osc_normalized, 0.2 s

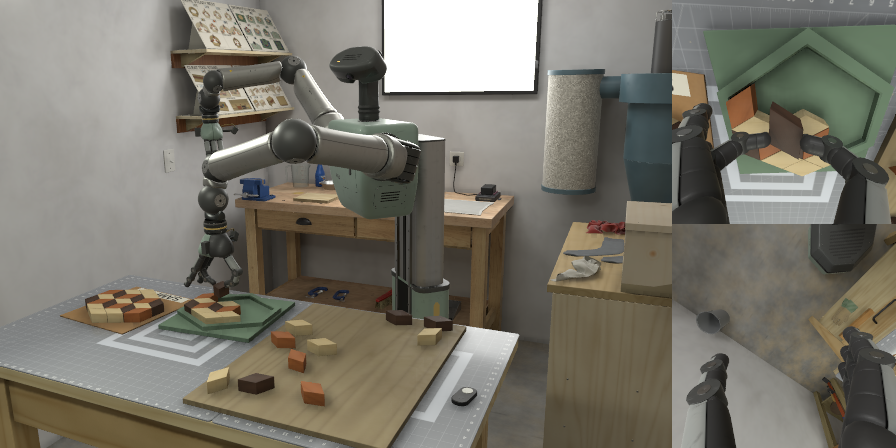R 445 -534 1273, 0 0 -100, 0 100 0, 126, tips 0 -75 145, 23 74 147, 0 74 147, -23 74 147. L 544 147 1040, 0 1 -100, -68 73 1, 29, tips 0 26 129, 23 -85 142, 0 -21 130, -23 -91 139. Base. Camera 749 1695 1570, -32 -92 -23, -94 33 -2

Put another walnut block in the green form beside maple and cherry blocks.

[0.000, 0.000, 0.000, 0.000, 0.000, 0.000, -1.00, 0.000, 0.000, 0.000, 0.000, 0.000, 0.000, 0.000, 0.000, 0.000, 0.000, 0.000, 0.000, 0.018, -0.120, -0.029, 0.002, -0.012, 0.116, 0.77, 0.000, 0.000, 0.000, 0.000, 0.000, 0.000, 0.000, 0.000, 0.000, 0.000, 0.000, 0.000, 0.000, 0.000, 0.000]
